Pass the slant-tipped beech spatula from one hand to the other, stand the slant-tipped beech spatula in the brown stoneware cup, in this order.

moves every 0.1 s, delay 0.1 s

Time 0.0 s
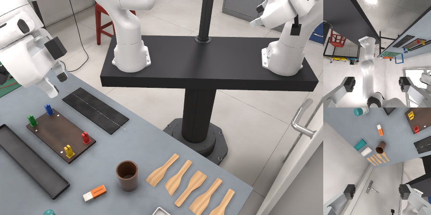C547 R444597356543586473487535593080e457531483 L568595431435569531459502409080e655531519

hold
L498502498499501500500
L496505494496502500500
L491510488492504500500
L487514481488507501500
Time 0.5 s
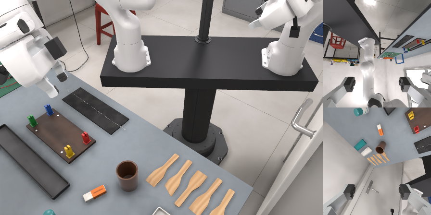C547 R444597356543586473487535593080e457531483 L567596429436571529457498410080e655530518

L484519477485509501500
L482520475484510500500
L481520475484510499500
L482521474484510499500
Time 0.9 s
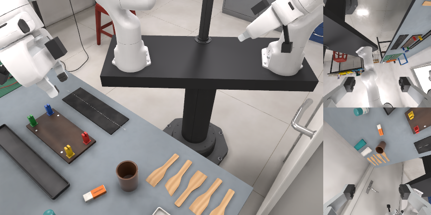C547 R444597356543586473487535593080e457531483 L560604419439576522444479420080e649528508

L483521474484510499500
L482520474484510499500
L481520475484511498500
L482520475484511498500
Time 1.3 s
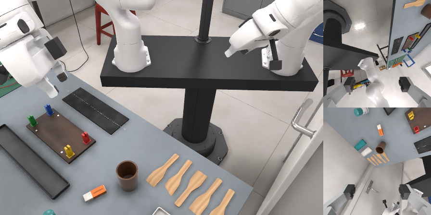C547 R444597356543586473487535593080e457531483 L552613408444581514431463437080e640528497

L482520474485511498500
L482521474485511497460
L481521474485512497460
L481520475485512496460
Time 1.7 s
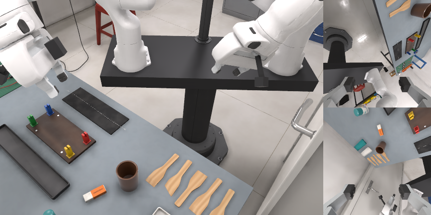C547 R444597356543586473487535593080e457531483 L544622397449586505420455460080e631530485

L482520474485511496500
L482520474485512496500
L482520474486512495472
L482520474486512495500
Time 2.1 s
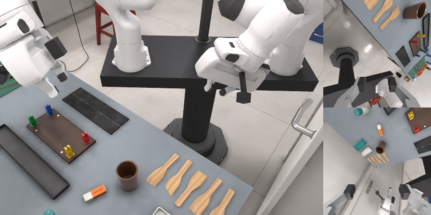C547 R444597356543586473487535593080e457531483 L536631385455589495412455487040e622535474

L482520474486512495500
L482520474487513494500
L481520474487513494500
L482520474487513494500
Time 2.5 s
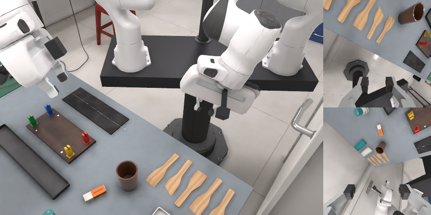C547 R444597356543586473487535593080e457531483 L528639374461591486408463513031e613542464

L483520474488513493500
L482520474488513492500
L482522474488512492500
L482526475488513492500
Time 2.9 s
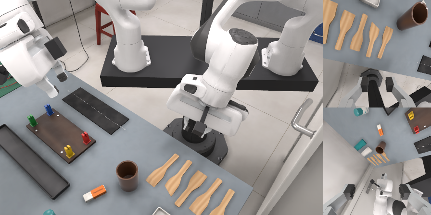C547 R444597356543586473487535593080e457531483 L521648363469592478410478537031e604552456

L486527478489513492500
L490528485490512493500
L494521491492509494500
L497513496495505496500
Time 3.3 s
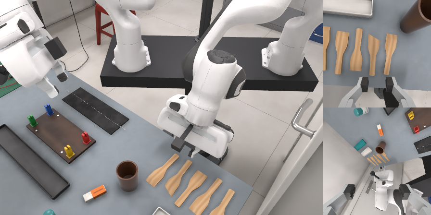C547 R444597356543586473487535593080e457531483 L515660355475592470417496555031e596564450

L499504498497502498500
L501502500
hold
hold
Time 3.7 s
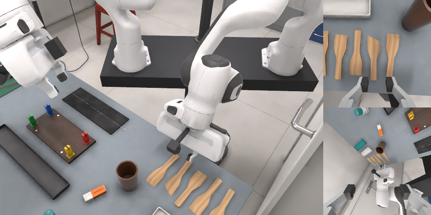C547 R444597356543586473487535593080e457531483 L515662354477592467419500558031e594567450

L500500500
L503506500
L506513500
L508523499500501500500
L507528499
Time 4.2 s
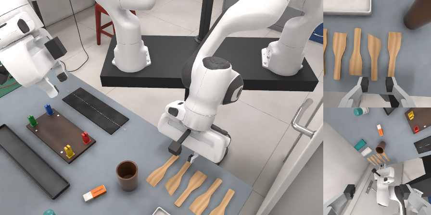C547 R444597356543586473487535593080e457531483 L516665354477592467418500558031e594568450

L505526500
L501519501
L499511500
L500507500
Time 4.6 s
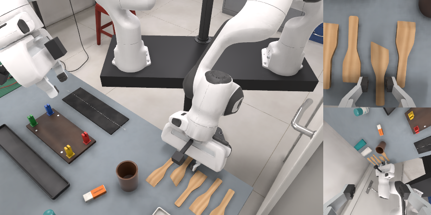C547 R444597356543586473487535593080e457531483 L518675354476592467419500559031e593573447

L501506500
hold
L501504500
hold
